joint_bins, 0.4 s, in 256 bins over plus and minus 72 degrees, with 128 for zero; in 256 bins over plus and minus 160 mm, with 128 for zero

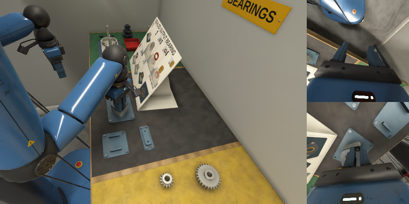R joints -26 -12 120 0 -107 -86, 324 -97 62, 0 0 -100, -93 -37 0, 16. L joints 0 -38 142 0 -105 0, 205 216 99, 0 0 -100, 0 100 0, 60. Torso joints 804. Base. Camera 119 -483 537, 50 49 -71, 76 -64 9

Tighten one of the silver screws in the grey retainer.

128 128 128 128 128 43 45 128 128 128 128 128 128 163 128 128 128 128
